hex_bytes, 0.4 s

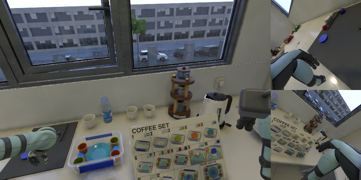R 185 182 151, 0 100 0, 38 0 93, 81, tips 13 -10 103, 18 89 104, 3 90 105. L -489 563 409, 0 100 -1, 100 0 -7, 29, tips 12 -18 104, 18 -60 105, 4 -60 106. Base. Camera 1394, -2 43 90, 100 5 0

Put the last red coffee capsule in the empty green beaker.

8068008008008008000008008008008008008008008008008017F8806800800800A478008008008008008008008008005D0BA9705
